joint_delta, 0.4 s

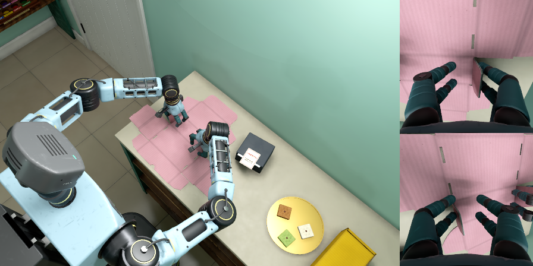R joints 61 16 -73 64 78 -73 -38, 535 -14 48, -5 34 -94, 19 93 33, 36, tips 18 -26 131, 19 26 131, -19 26 131, -19 -27 131. L joints 66 25 -80 61 75 -77 -58, 567 153 33, 0 -8 -100, 6 99 -8, 36, tips 18 26 131, 19 -26 131, -19 -26 131, -19 26 131. Torso joints 733. Base. Camera 104 -404 1270, 34 31 -89, 68 -74 1

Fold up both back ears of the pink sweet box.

R491484514466519516437501i500500500m500500500r500502499 L468521553505566534447499t501499500i500500501m500500501r500499500 B500500500
